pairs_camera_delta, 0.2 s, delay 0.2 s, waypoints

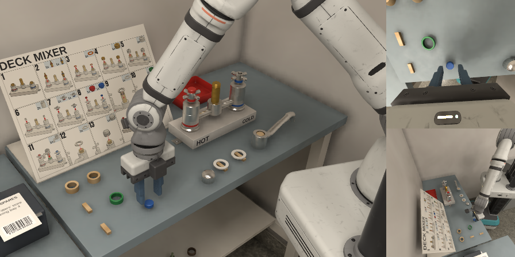R -99 147 990, -4 82 57, 76 -34 55, 36. Camera 725, 4 -82 -57

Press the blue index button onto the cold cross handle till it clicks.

position x=+0 y=+1 z=-1 rotation rx=-0.2 ry=-0.2 rz=+0.3
